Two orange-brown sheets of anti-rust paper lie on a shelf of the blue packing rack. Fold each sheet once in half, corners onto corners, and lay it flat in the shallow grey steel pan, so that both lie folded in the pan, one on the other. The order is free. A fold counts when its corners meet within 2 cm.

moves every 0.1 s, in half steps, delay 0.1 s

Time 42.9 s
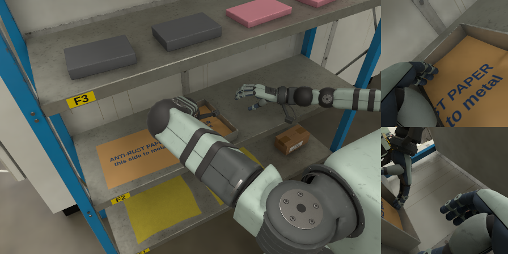C544 R542672458432568527432427511068t512499605i518580606m503579606r490580602e654643414 L494687447521597512539503408081t512523596i518398596m503397597r489396594e484600361

R540488489484530500500t500490498i500510498m500511499r500510500 L494466496498510500500t501493505i500509506m500509506r500508506
R538490490484528498500t501490496i500510496m500511497r500511498 L494480496498508498500t501490506i500511506m500510506r500510507
R538490490486528498500t500489495i500511495m500511496r500511496e532500482 L498486498i500511505m500511504r500511505
R540488491486530498500t500489494i500511494m500511494r500510494 Lt500494503i500511504m500511503r500512503
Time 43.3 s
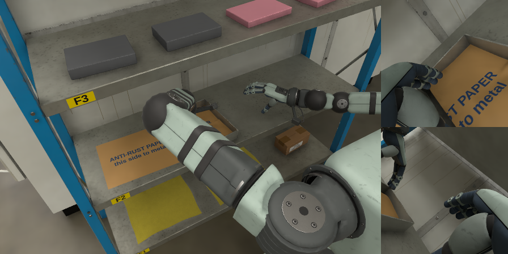C544 R552670456440573534438431537080t513485601i518594601m503595602r490595600e662642411 L493681447522597510534502406081t513513602i517411604m503410604r490409601e483596359

R538490490486528498500t500489494i500510494m500510494r500507495 L502496498t500493502i500510502m500511501r500512501
R524492494490518498500t500493495r500507495 Lt500491502i500508501m500510501r500511500
L500502498t500490501i500508500m500510500r500510500
R500500498500500500500 L498510498i500509500m500510500r500510500
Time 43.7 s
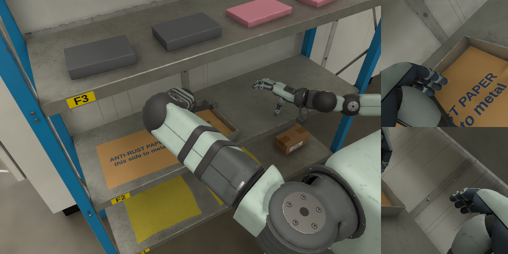C544 R556669456445575536442434548080t513477596i518602596m503603597r490603594e666641409 L493681447522597510534502406070t513504604i517422606m504421605r490422602e483596359

L500514498t500493500i500509500m500505500r500506500
L500518498t500492500i500504500m500505500r500505500
L500524498t500494500i500503500m500504500r500503500e500524502
L500532498t500494500e502532506
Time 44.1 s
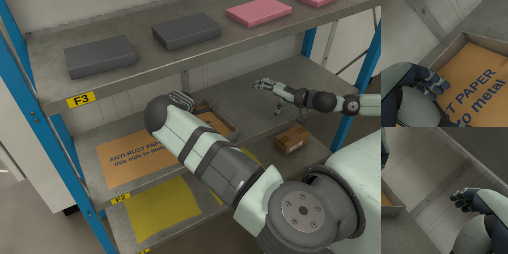C544 R556669456445575536442434548080t512476595i518602596m503603597r490604594e666641409 L493687447523597510534502406052t513495604i517430606m504430605r490430602e483599360

L500536500t500494500i500503500
L500532498t501480498i500511499m500506499
L500522498t500498500i501500500m500501500
L500516498t500492499i500505499m500504499r500504500
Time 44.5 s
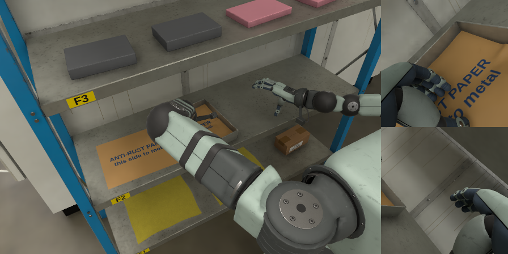C544 R556669456445575536442434548080t512476595i518602596m503603597r490604594e666641409 L493693447522597510534502406035t513482604i518436605m504434605r490430602e484604361

L500514498t500487497i500509498m500507499r500507500
L500518496t500489499i500509499m500506500r500510500
L500522494498500500500t500496500i500504500r500510500
L502522492m500503501r499511501
